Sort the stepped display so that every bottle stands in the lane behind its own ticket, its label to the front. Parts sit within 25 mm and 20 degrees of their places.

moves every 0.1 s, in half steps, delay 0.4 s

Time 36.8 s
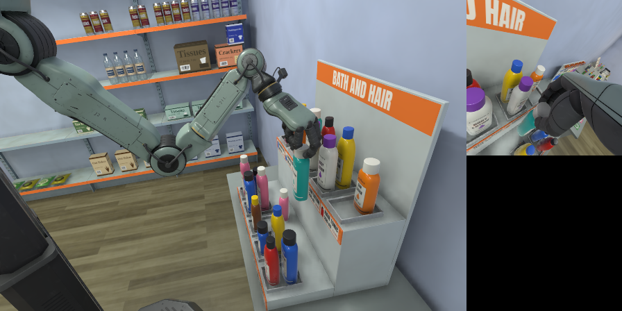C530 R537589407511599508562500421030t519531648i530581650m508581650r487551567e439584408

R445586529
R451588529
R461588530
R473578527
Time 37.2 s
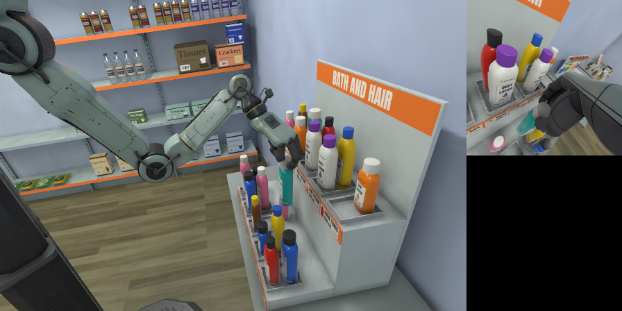C530 R528607420511599508562499421030t519531648i530580650m508581650r487552567e425591409

R482566522
R489544511
R496526504
R500510500500500500500
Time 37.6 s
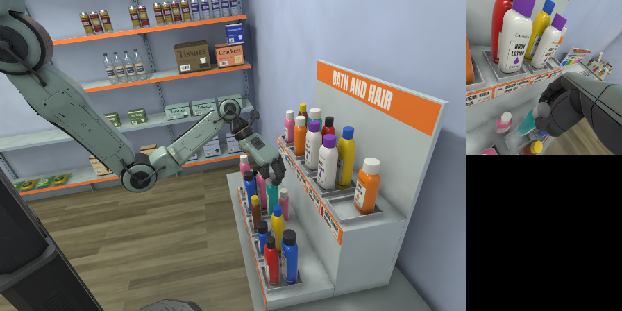C530 R518627426511599507562499421030t519531648i530580650m508581650r487552567e414595408

hold
hold
Rt502529490
R498500498
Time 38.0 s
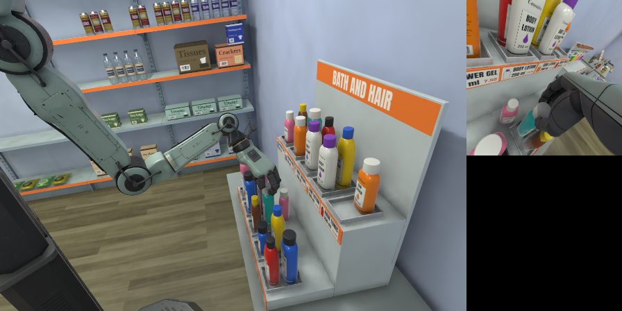C530 R516636428511599507562499421030t519531648i530580650m508581650r487552567e412596407

R498512498
R500526498
R504528500
R506522501
